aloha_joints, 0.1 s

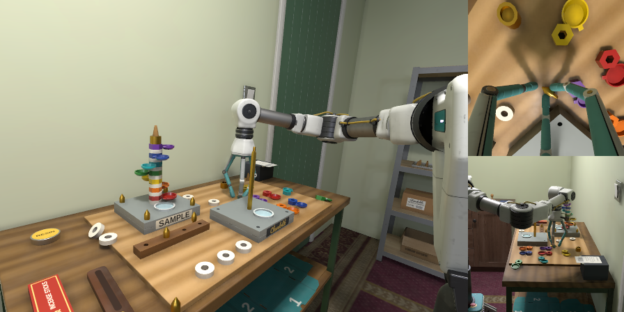R joints 87 44 -75 95 -98 98 43, 567 -162 26, 0 0 -100, -99 -11 0, 20, tips 0 -24 200, 14 7 201, -9 5 200. Torso joints 236. Base. Camera 153 497 310, 55 -81 -18, -82 -57 7
[1.523, 0.771, -1.304, 1.655, -1.708, 1.709, 0.744, 0.12, 0.000, -0.024, 0.200, 0.014, 0.007, 0.201, -0.009, 0.005, 0.200, 0.236, 0.000, 0.000, 0.000]

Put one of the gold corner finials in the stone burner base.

[1.527, 0.770, -1.301, 1.654, -1.705, 1.712, 0.744, 0.03, 0.000, -0.024, 0.199, 0.008, 0.005, 0.200, -0.001, 0.004, 0.197, 0.236, 0.000, 0.000, 0.000]
